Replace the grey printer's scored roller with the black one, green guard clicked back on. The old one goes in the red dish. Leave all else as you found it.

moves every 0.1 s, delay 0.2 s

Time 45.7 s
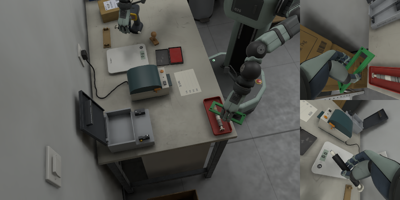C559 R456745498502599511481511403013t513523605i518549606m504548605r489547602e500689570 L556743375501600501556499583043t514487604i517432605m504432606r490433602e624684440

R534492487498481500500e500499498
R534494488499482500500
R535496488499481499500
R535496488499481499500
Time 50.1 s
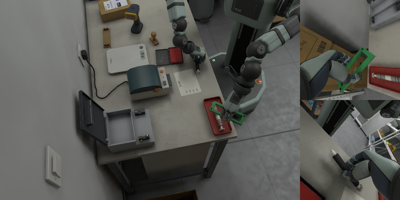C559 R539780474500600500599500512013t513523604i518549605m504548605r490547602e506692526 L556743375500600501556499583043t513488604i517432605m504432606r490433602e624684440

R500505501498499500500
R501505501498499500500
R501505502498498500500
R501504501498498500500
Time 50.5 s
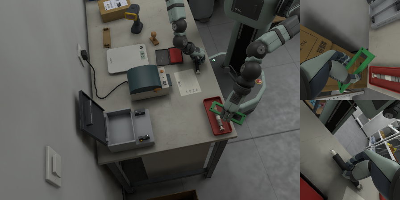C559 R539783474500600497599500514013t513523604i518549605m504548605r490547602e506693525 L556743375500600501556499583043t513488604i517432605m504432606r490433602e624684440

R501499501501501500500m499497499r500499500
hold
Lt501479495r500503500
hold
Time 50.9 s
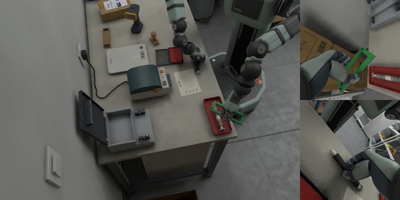C559 R539783474500600497599500514013t513523604i518549605m503548605r490547603e506693525 L556743375500600501556499583043t513488604i517432605m504432606r490433602e624684440

hold
hold
R500498500t500508498i500495499m500498500
Rt501500500i500499500m500499500r500499500
R501497501t500499500i500500499m500501500r500501500
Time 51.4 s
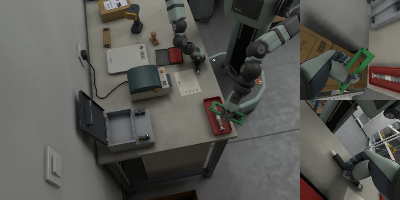C559 R539783474500600497599500514013t513523604i518549606m503548605r490547603e506693525 L556743375500600501556499583043t513487604i517432605m504432606r490433602e624684440

Ri500501500
R501498501t499500500i500501500m500502500r500502500
R500498501t500499500i500501500r500502500
Rt500495500i500505500m500505500r500505500
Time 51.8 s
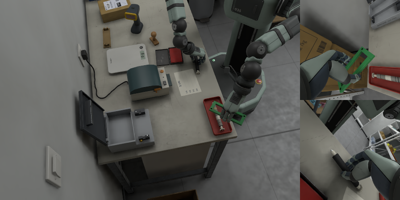C559 R539782474500600497599500514017t514521605i518550606m503549606r490548603e506692526 L556743375500600501556499583043t513487604i517432605m504432606r490433602e624684440

Rt500494500i500509500m500510500r500510500
Rt499497500r500510500
Rt499500500m501506500r500508500
Rt499502500
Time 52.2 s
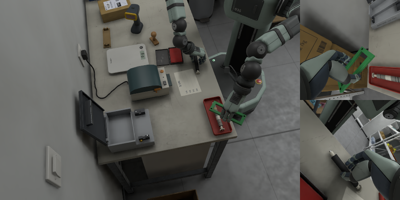C559 R539782474500600497599500514028t513516605i518557606m503557606r490555603e506692526 L556743375500600501556499583043t513487604i517432605m504432606r490433602e624684440

Rt500502500
R501498500t500501500i500502500m500501500r500501499
R501492500t500496500i500505500m500504500r500504499
R501486500t500493500i500508500m500508500r500508500
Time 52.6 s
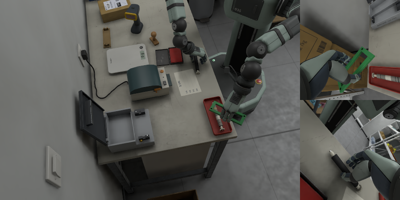C559 R539781474500600497599500514031t513518605i518561606m503561606r490561602e506692526 L556743375500600501556499583043t513487604i517432605m504432606r490433602e624684440

R501483498501500500500t500493500
R501485496503502500500
R500491497502512500500
R500497500501525500500
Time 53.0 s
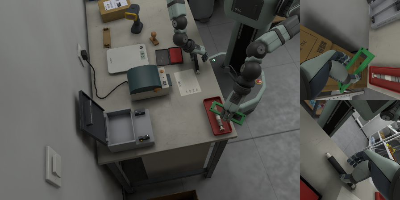C559 R539775472500600499599500511045t512511605i518568606m503568606r490568602e507689527 L556743375500600501556499583043t513487604i517432605m504432606r490433602e624684440

R500499502500539500500
R500500502500549500500
R501499501500553500500e482513537
R501499501500554500500
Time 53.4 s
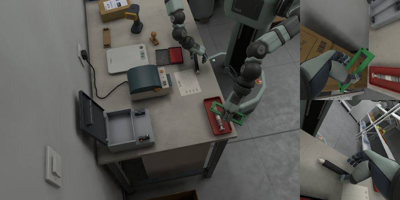C559 R539775473500600500588500453045t512510605i518568606m503569606r490569602e500692540 L556743375500600501556499583043t513487604i517432605m504432606r490433602e624684440

R501499500500555500500
R501499499500554500500
R501499500500550500500
R501499500499547500500
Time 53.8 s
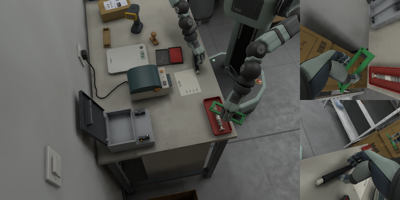C559 R539775473500600500538500408045t512510605i518568606m503569606r490569602e498693548 L556742375500600501556499583043t513487604i517432605m504432606r490433602e624684440

R501499500499544500500e527474463
R501498499500542500500
R501498499500541499500
R502499500500542500500
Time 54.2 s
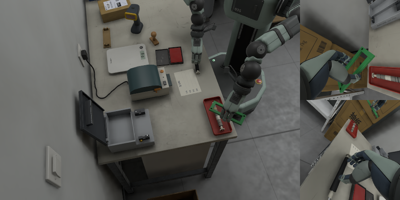C559 R539775473500600500475500403045t512510605i518568606m503569606r490569602e509682534 L556743375501600501556499583043t513487604i517432605m504432606r490433602e624684440

R502499500500544500500
R501499500499546500500e553494461
R500499500499547500500
R500500501500544500500
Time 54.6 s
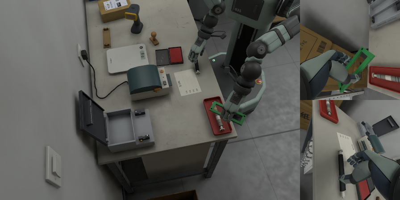C559 R539775472500600500423500436045t512510605i518568606m503569606r490569602e532674515 L557743375500600501556499583043t513487604i517432605m504432606r490433602e624684440

R501500501500536500500e528503483
R501500502499525500500e522500490
R500499501499512500500
hold
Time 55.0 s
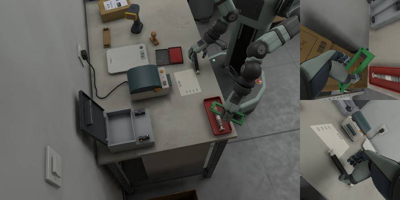C559 R539775472499600500401499484045t512510605i518568606m503569606r490569602e545675507 L556743374500600501556499583043t513487604i517432605m504432606r490433602e624684440

hold
hold
hold
hold
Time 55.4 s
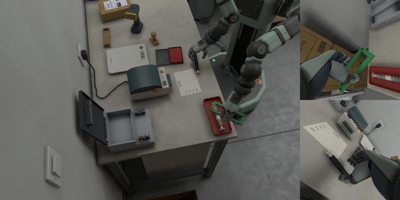C559 R539775472500600499401500486045t512510605i518568606m503569606r490569602e546675507 L556743375500600501556499583043t513487604i517432605m504432606r490433602e624684440

R498501501500502500500t500504500i500497500m500496500r500497500
R496504501501505500500t500506500i500495500m500494500r500495500
R495509501501506500500t500506500i500495500r500495500 Lt501479496m500507498
R496514500500504500500t500505500i500494500m500494500r500495500
R497517500t500504500i500494500m500494500r500494500
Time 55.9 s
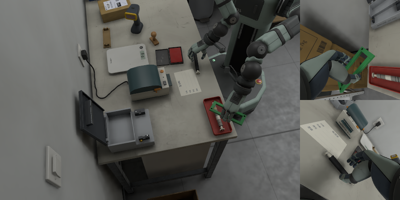C559 R537778472500600501400500492035t513516605i518563606m503563606r490564602e545677505 L556743375500600501556499583043t513488604i517432605m503432606r490433602e624684440

R499516501500501500500t500504500i500494500m500494500r500494500
R501510502t500505500i500494500m500494500r500494500
Rt500505500i500494500m500494500r500494500
Rt500505500i500494500m500494500r500494500
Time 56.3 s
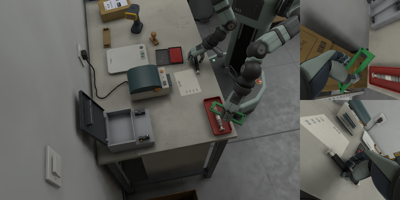C559 R537783472500600501400500494022t513521605i518555606m503555606r490557603e545681502 L556743375500600501556499583043t514488604i517432605m503433605r490433602e624684440

Rt500505500i500493500m500494500r500494500
Rt500506500i500493500m500494500r500494500
Rt500504499i499497499m500498499r500493500
R500500501t501510497i499495498m500498498r500496499
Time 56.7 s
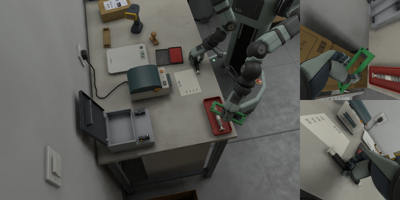C559 R537783472500600501400500494015t513523605i518551606m503550606r490550603e545681502 L556743375500600501556499583043t514488604i517432605m503433605r490433602e624684440

Rt501516495i499493497m500497498
Rt501517494i500493497m500497498r500497499
Rt501516495r500497499
R500493500499499500500i499492497
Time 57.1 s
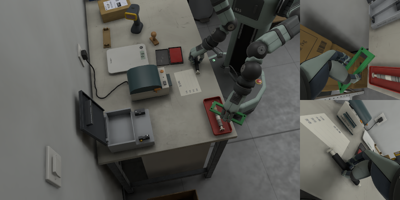C559 R537783472500600501400500494013t513525605i518551606m503550605r489549603e545681501 L556743375500600501556499583043t514488604i517432605m503433605r490433602e624684440

R500482499499498500500t500514496i499491497
R499474490500494501500
R498470473500487503500
R497473458499483504500
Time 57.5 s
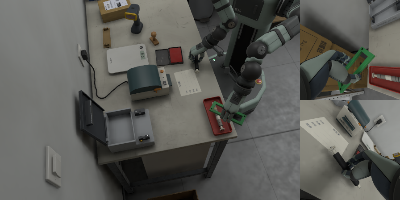C559 R537776469499600500401499487013t514525605i517551606m503550605r489548603e546677505 L556743375500600501556499583043t514488604i517432605m503433605r490433602e624684440

R497481450498481504500
R497489452498483503500
R497495462498488503500
R498498475499492502500
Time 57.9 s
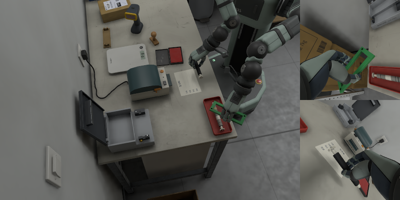C559 R535769448494600498407494463013t514525605i517551606m503550605r489548603e549676505 L556743374500600501556499583043t514488604i517432605m503433605r490433602e624684440

R499499490t499514496
R499499499499499500500
R500499502
hold
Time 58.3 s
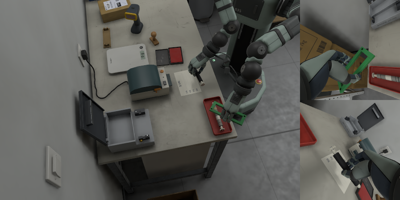C559 R534769444493600497409492459013t513525605i517551606m503550605r489548603e550678503 L557743375500600501556499583043t514488604i517432605m503433605r490433602e624684440

B501502499
B502507494
Rt498515495m500497499r501497499 B505514487
B508521480
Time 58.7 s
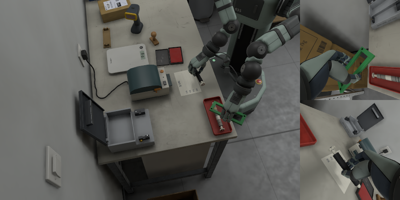C559 R534769444493600496409492460013t513525605i517551606m503550605r489548603e550678503 L555742374500600501557499582043t514488604i517432605m503433605r490433602e624684439

B512529473
B515536467
R501500500 B517542461
B519547456
